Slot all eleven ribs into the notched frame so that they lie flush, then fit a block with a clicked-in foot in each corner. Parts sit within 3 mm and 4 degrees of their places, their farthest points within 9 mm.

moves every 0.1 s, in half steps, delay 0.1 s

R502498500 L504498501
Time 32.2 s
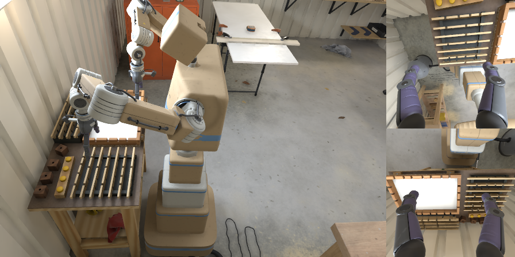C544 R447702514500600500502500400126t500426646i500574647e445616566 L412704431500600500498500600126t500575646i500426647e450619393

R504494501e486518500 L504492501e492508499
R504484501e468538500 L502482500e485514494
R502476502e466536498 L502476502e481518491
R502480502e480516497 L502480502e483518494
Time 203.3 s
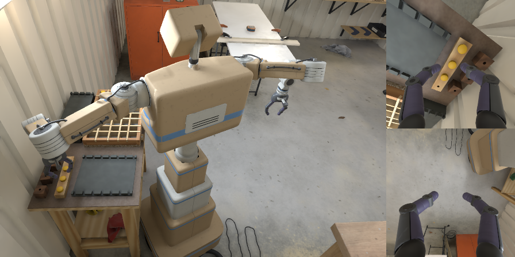C544 R633736536500600500400500491049t500467646i500533647e636638491 L368756425501600500425501434039t500528646i500472647e398660391

L488554470500474502500
L493542489500488502500
L498526500
L502510502
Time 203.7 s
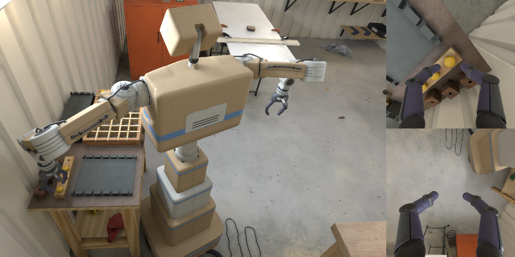C544 R633736536500600500400500491049t500467646i500533647e636638491 L365766417500600501442501418039t500528646i500472647e398662392

hold
hold
hold
hold
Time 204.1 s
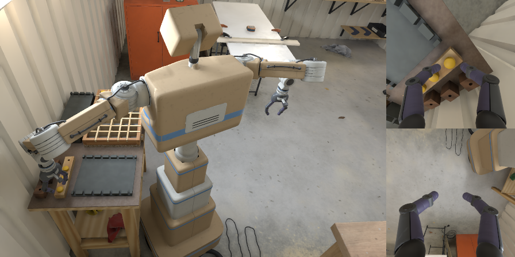C544 R633736536500600500400500491049t500467646i500533647e636638491 L365768417500600500442500418039t500528646i500472647e397662393

hold
L500496502
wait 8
L501512504t500495500i500505500
L501526506
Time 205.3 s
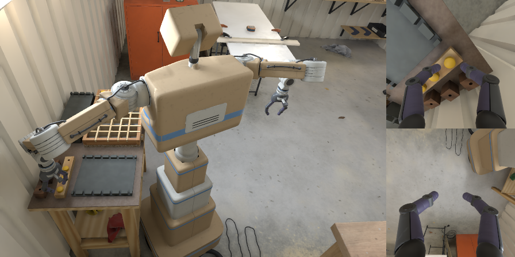C544 R633736536500600500400500491049t500467646i500533647e636638491 L365768418500600501442500418039t500528646i500472647e397662392

L499524504t500495500i500505500
L500516502t500495500i500505500e495512505
Lt500495500i500505500
Lt500495500i500505500
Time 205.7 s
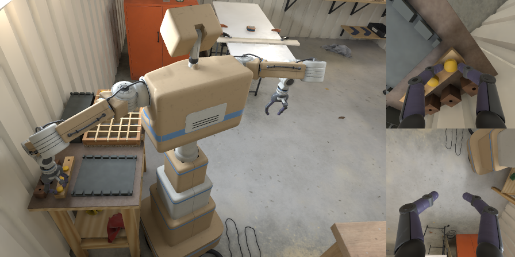C544 R633736536500600500400500491049t500467646i500533647e636638491 L365773418500600500442500418026t500521646i500478647e395664395

Lt500499500i500501500
Lt500495498i500508497
Lt500490496i500515494
Lt500487495i500520492
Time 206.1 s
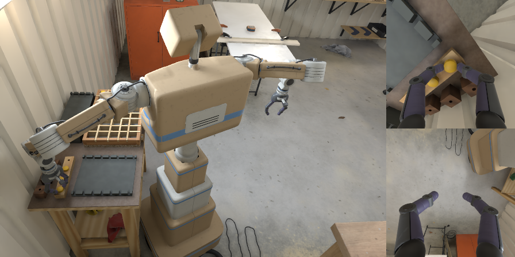C544 R633736536500600500400500491049t500467646i500533647e636638491 L365773418500600500442500418023t500519646i500480646e395664395

L500486500i500519493
L498470502t500487495
L490450501
L474440499
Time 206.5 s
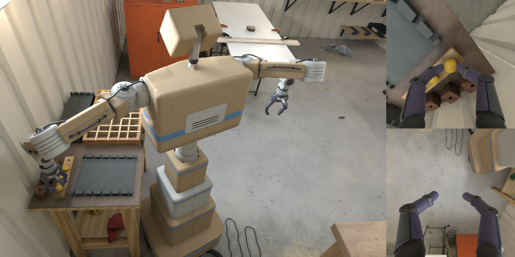C544 R633736536500600500400500491049t500467646i500533647e636638491 L364769418500600501442500418021t500519646i500481646e396663393

L442456499
L416480497
L411494499
L426498498498500500500
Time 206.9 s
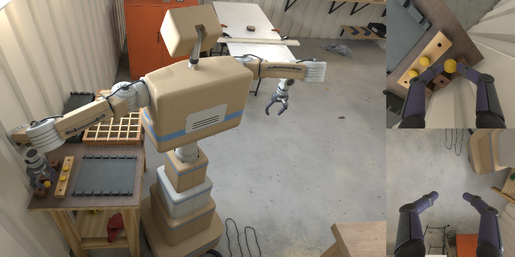C544 R633736536500600500400500491049t500467646i500533647e636638491 L351761418500600501442501418021t500519646i500481646e392660397

L450502500
L474504501
L490502501
hold
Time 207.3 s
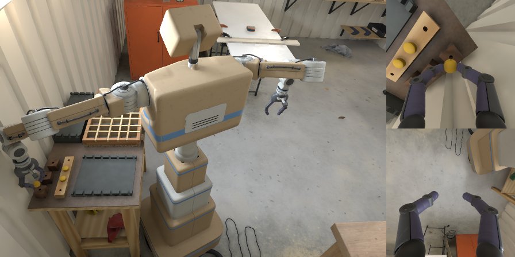C544 R633736536500600500400500491049t500467646i500533647e636638491 L341763417501600500442500418021t500519646i500481646e384659408

hold
hold
hold
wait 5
L504508497
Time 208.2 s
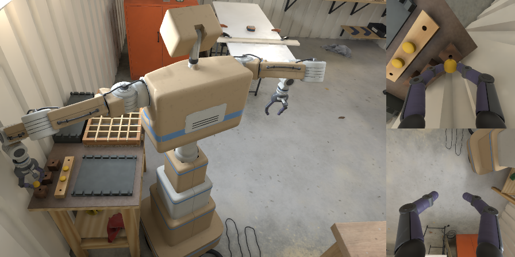C544 R633736536500600500400500491049t500467646i500533647e636638491 L341763418500600500442500418021t500519646i500481646e384659408

L509518493
L509518495
L506512497
L502512498
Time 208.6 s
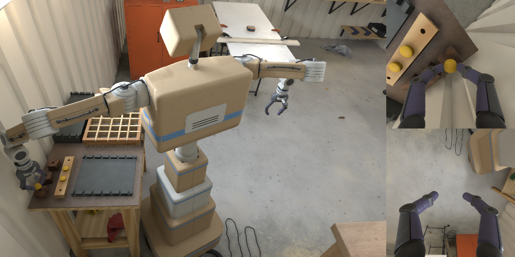C544 R633736536500600500400500491049t500467646i500533647e636638491 L343766416500600500442500418021t500519646i500481646e384659409

L500512502
L502512502
L502510500
hold
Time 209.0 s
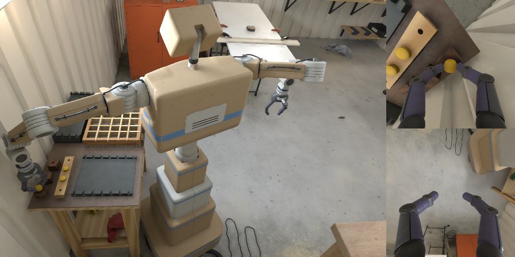C544 R633736536500600500400500491049t500467646i500533647e636638491 L343769416500600500442500418021t500519646i500481646e382659411

L500500500
L502498500
hold
Lt500490497i500514496
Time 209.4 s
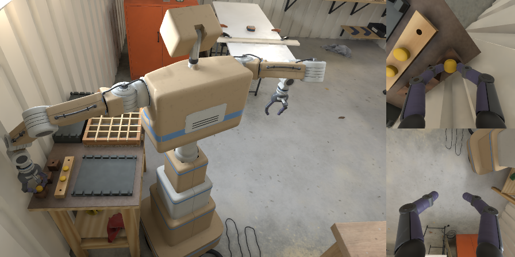C544 R633736536500600500400500491049t500467646i500533647e636638491 L343770416500600500442500418021t500519646i500481646e382660412

Lt500497499i500505499
Lt500501500i500499500
Lt500503500i500497500
Lt500503500
hold
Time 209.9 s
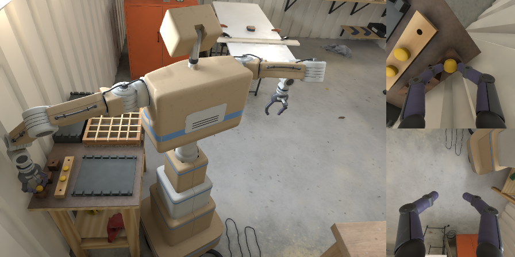C544 R633736536500600500400500491049t500467646i500533647e636638491 L343770416500600500442500418028t500522646i500478646e382660412

Lt500502500
Li500499500
hold
L500496500t500501500i500499500
L500492500
L503480504
L509470509
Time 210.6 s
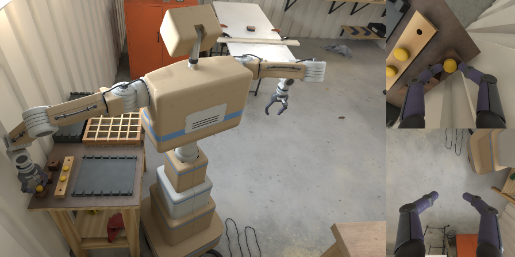C544 R633736536500600500400500491049t500467646i500533647e636638491 L343770416500600500442500418031t500524646i500477647e382659412

L516476520
L520490531e501492492
L515508524e495492507
L507520509e490500517
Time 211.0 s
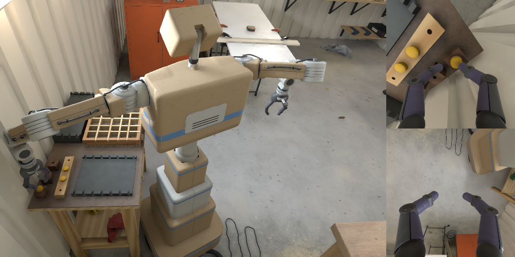C544 R633736536500600500400500491049t500467646i500533647e636638491 L346766420500600500442500418031t500524646i500476647e384658408

L501522504
L504526502
L504526502
L504522502t500501503
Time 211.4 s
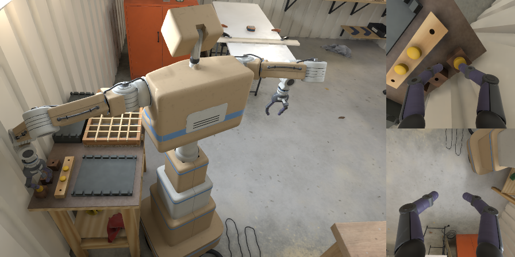C544 R634737537499600500400499491049t500467646i500533647e636638491 L346768421498600498443497418031t500524644i500476647e383658410

L502508502
L502492502t500501504
L495488491t500501503
L486488480
